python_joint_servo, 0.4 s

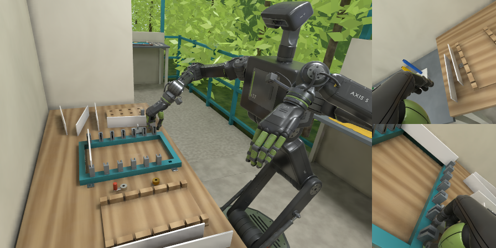R joints 55 64 -69 117 39 -65 60, 481 -273 897, 2 -1 -100, 100 -2 2, 11, tips 15 28 125, 15 65 126, 7 45 65, -10 41 58, -21 41 52. L joints 106 89 -78 139 78 -92 61, 349 338 1106, 0 0 -100, -97 -25 0, 96, tips 15 12 123, 21 -106 124, 4 -106 125, -13 -107 122, -28 -104 102. Torso joints 435. Base. Camera 768 747 1434, -37 -82 -43, -92 38 7
right.servo_j([0.958, 1.123, -1.198, 2.044, 0.689, -1.140, 1.045])
right.gripper.move(0.011)
right.move_thumb(0.015, 0.028, 0.125)
right.move_index(0.015, 0.065, 0.126)
right.move_middle(0.007, 0.045, 0.065)
right.move_ring(-0.010, 0.041, 0.058)
right.move_little(-0.021, 0.041, 0.052)
left.servo_j([1.855, 1.555, -1.363, 2.417, 1.368, -1.600, 1.073])
left.gripper.move(0.096)
left.move_thumb(0.015, 0.012, 0.123)
left.move_index(0.021, -0.106, 0.124)
left.move_middle(0.004, -0.106, 0.125)
left.move_ring(-0.013, -0.107, 0.122)
left.move_little(-0.028, -0.104, 0.102)
torso.move(0.435)
base.move(0.000, 0.000, 0.000)

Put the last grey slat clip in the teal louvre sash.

right.servo_j([0.962, 1.123, -1.196, 2.044, 0.693, -1.143, 1.043])
right.gripper.move(0.015)
right.move_thumb(0.015, 0.025, 0.125)
right.move_index(0.014, 0.069, 0.126)
right.move_middle(0.006, 0.042, 0.072)
right.move_ring(-0.010, 0.040, 0.063)
right.move_little(-0.022, 0.039, 0.058)
